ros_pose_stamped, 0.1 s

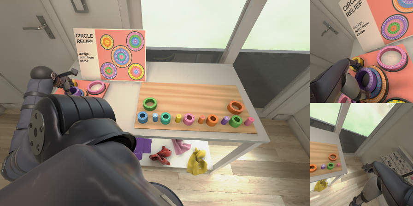R 498 -100 348, 0 0 -100, 100 0 0, 96, tips 15 -12 123, 21 106 124, 4 106 125, -13 107 122, -28 104 102. L 87 733 74, -1 0 -100, -33 -94 0, 67, tips 15 -6 125, 24 -89 126, 6 -89 125, -10 -43 56, -22 -42 51. Base. Head 49 52. Camera 99 57 610, 40 47 -79, 76 -66 0
right_pose: {position: {x: 0.4984, y: -0.1004, z: 0.3480}, orientation: {x: 0.707, y: 0.707, z: 0.000, w: 0.000}}
right_gripper: {position: 0.0960}
right_thumb: {thumb_x: 0.0150, thumb_y: -0.0119, thumb_z: 0.1231}
right_index: {index_x: 0.0211, index_y: 0.1056, index_z: 0.1242}
right_middle: {middle_x: 0.0040, middle_y: 0.1062, middle_z: 0.1253}
right_ring: {ring_x: -0.0125, ring_y: 0.1067, ring_z: 0.1216}
right_little: {little_x: -0.0282, little_y: 0.1043, little_z: 0.1022}
left_pose: {position: {x: 0.0873, y: 0.7330, z: 0.0738}, orientation: {x: -0.986, y: 0.168, z: 0.006, w: 0.001}}
left_gripper: {position: 0.0674}
left_thumb: {thumb_x: 0.0151, thumb_y: -0.0064, thumb_z: 0.1247}
left_index: {index_x: 0.0240, index_y: -0.0888, index_z: 0.1256}
left_middle: {middle_x: 0.0062, middle_y: -0.0887, middle_z: 0.1252}
left_ring: {ring_x: -0.0097, ring_y: -0.0433, ring_z: 0.0555}
left_little: {little_x: -0.0221, little_y: -0.0419, little_z: 0.0508}
base: {forward: 0.0000, left: 0.0000, turn_left: 0.000}
head: {pan: 0.856, tilt: 0.906}

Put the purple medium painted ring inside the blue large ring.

right_pose: {position: {x: 0.4986, y: -0.1006, z: 0.3479}, orientation: {x: 0.707, y: 0.707, z: 0.000, w: 0.000}}
left_pose: {position: {x: 0.0881, y: 0.7325, z: 0.0713}, orientation: {x: -0.994, y: 0.111, z: 0.006, w: 0.000}}
left_gripper: {position: 0.0528}
left_thumb: {thumb_x: 0.0157, thumb_y: -0.0264, thumb_z: 0.1236}
left_index: {index_x: 0.0234, index_y: -0.0786, index_z: 0.1257}
left_middle: {middle_x: 0.0061, middle_y: -0.0784, middle_z: 0.1242}
left_ring: {ring_x: -0.0099, ring_y: -0.0426, ring_z: 0.0558}
left_little: {little_x: -0.0218, little_y: -0.0419, little_z: 0.0508}
base: {forward: 0.0000, left: 0.0001, turn_left: 0.000}
